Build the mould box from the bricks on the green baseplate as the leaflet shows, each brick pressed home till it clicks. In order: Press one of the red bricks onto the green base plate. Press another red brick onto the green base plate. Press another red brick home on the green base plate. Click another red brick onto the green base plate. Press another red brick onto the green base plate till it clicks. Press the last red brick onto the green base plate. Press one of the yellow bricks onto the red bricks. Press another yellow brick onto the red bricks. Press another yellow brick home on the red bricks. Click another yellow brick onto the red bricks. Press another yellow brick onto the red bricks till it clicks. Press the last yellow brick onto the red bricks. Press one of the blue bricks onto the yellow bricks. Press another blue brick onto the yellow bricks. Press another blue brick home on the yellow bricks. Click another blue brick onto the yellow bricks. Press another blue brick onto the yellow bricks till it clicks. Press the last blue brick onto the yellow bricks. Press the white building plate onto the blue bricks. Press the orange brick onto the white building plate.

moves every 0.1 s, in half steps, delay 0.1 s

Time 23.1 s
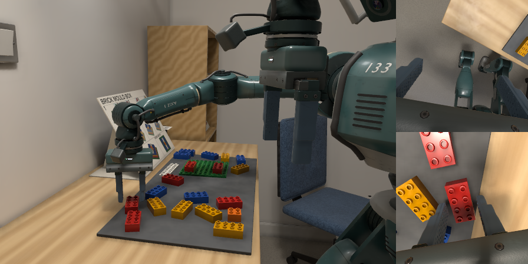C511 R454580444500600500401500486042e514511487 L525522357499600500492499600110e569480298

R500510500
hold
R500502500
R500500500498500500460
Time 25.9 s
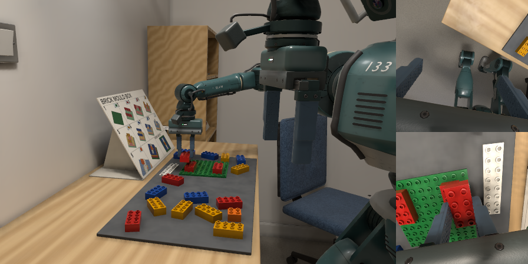C511 R486572522500600500401500511030e556505547 L525522357499600501492499600110e569480297

R525508561
R515506538500504498500
R507504517
R503502504502500500500
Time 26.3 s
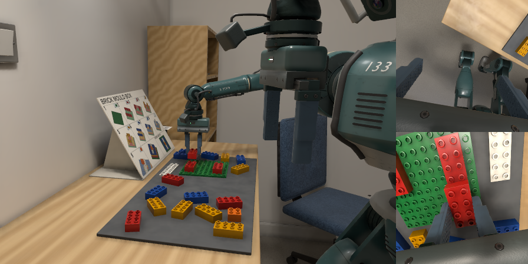C511 R492573536500600499401500515030e565506550 L525522357499600500492499600110e569480297

R500500500
hold
hold
R500504500498500502500
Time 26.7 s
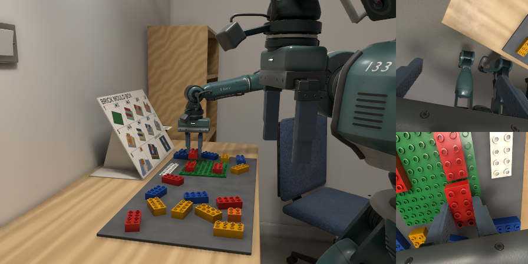C511 R492574536500600500401500515030e565506551 L525522357499600500492499600110e569480297

R498510502
R500518502498500502500
R500522500
R500520500
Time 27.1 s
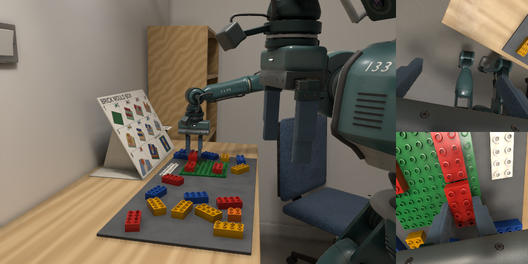C511 R492576537499600499401499515030e565507551 L525522357499600500492499600110e569480297

R498516498
R499514496
R500512498
R500514500
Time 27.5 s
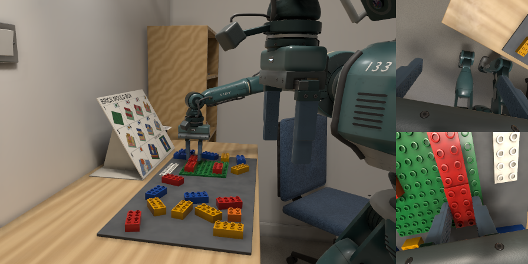C511 R492580536498600499401499515030e565507550 L525522357499600500492499600110e569480297

R500518500
R500524500
R500528500e493498497 Le500500502
R500530500
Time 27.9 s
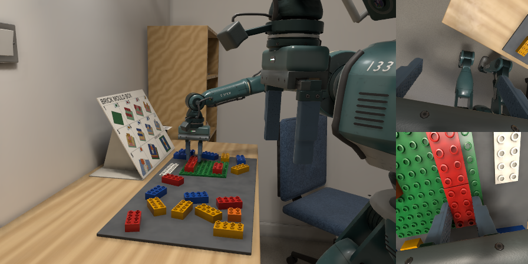C511 R492581536498600500401498515030e564507550 L526522357499600501492499600110e569480297

R500528500
R500518500
R500506500
R500504500
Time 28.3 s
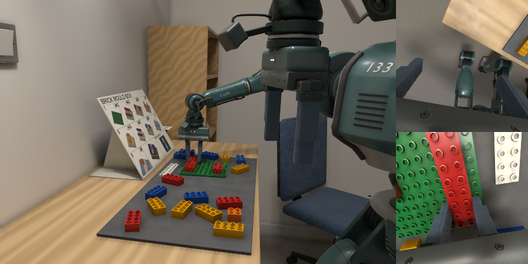C511 R492581536499600500401499515030e564507550 L526522357499600501492499600110e569480298

R500502500
hold
hold
R500502500500500500512
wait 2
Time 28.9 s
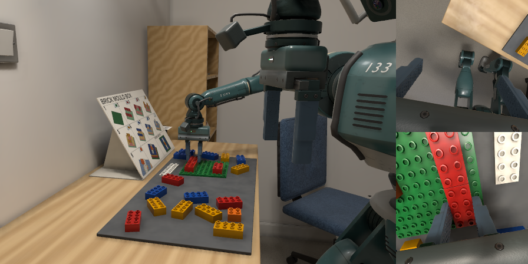C511 R492581536499600500401499515034e564507550 L525522357499600500492499600110e569480298

hold
R500492500
R500478500500500498500
R495464483502498498500
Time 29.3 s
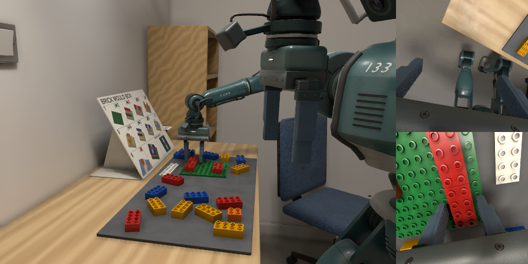C511 R492581536499600500401499515042e564507550 L525522357499600500492499600110e569480298

R485456452502496498500
R476460423500494500500
R473474405500494500500
R471488402500494500500
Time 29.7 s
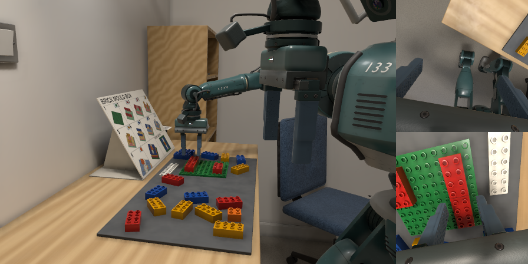C511 R489571524499600500401499512042e557504547 L525522357499600500492500600110e569480298

R470494400500494500500e439484466
R470498398500494500500
R470500398500492500500
R470504400500492500500
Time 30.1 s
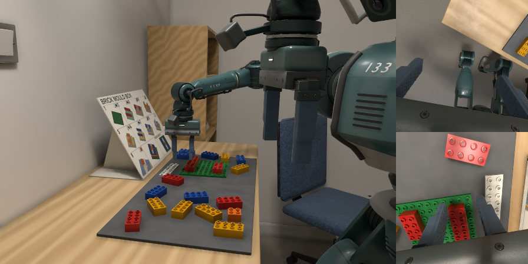C511 R483570504500600500400500508042e547502541 L525522357499600500492500600110e569480298

R470504398498494500500
R470504398498494500500
R470506398500494500500
R470506398500494500500
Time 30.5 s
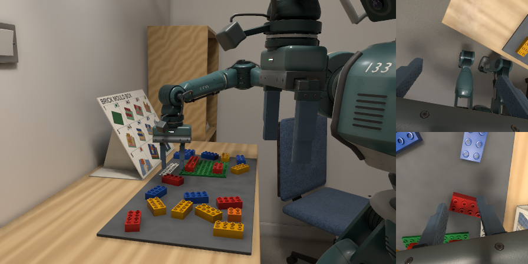C511 R477571481500600500400500502042e533502529 L525522357499600500492500600110e569480298

R470508398500494500500e447498420
R470510400500492502500
R470508400498492502500
R470510400498494500500
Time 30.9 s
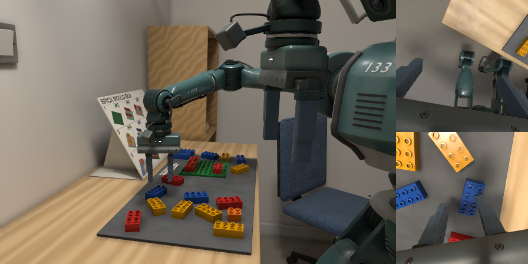C511 R470572458500600501400500497042e521503510 L525522357499600500492500600110e569480298

R470512400500494500500
R471514402500494502500
R471514406498494502500
R476512421498494502500
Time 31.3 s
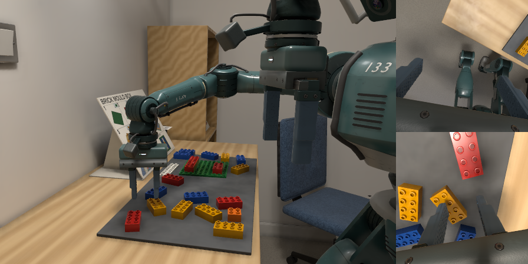C511 R464575435501600500400501492042e514507489 L525522357499600500492500600110e569480298

R484508446
R491504471
R496502490
R498502500500498500500
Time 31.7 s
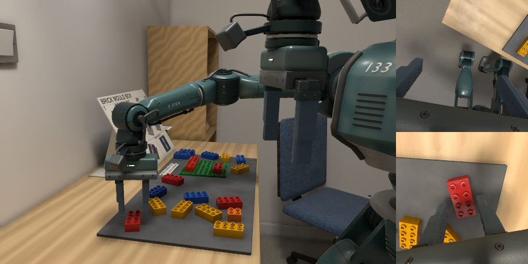C511 R460577422500600500401500490042e513510473 L525522357499600500492500600110e569480298

hold
R500500500500500500500
R500504500
R500510500
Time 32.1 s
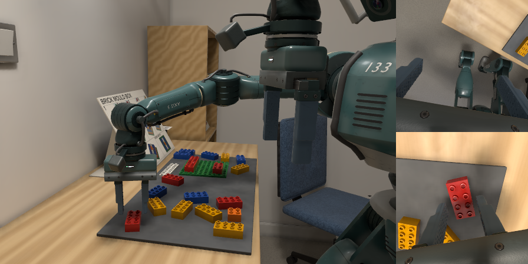C511 R460577422500600500401500489042e514510473 L525522357499600500492499600110e569480298

R500518502500498500500
R500522502
R500518500
R500512500
